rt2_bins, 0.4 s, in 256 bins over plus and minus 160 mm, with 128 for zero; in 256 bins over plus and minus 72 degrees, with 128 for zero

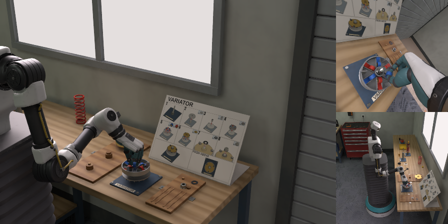R 346 -382 107, 0 0 -100, 33 -95 0, 1, tips 15 34 124, 17 56 125, 7 44 63, -10 43 56, -22 42 51. Base. Camera -1043 -1230 1028, 82 41 -40, 45 -89 0

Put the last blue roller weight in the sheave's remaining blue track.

0 128 128 113 128 128 128 255 128 128 128 128 128 128 128 128 128 128 128 128 128 128 128 128 128 128
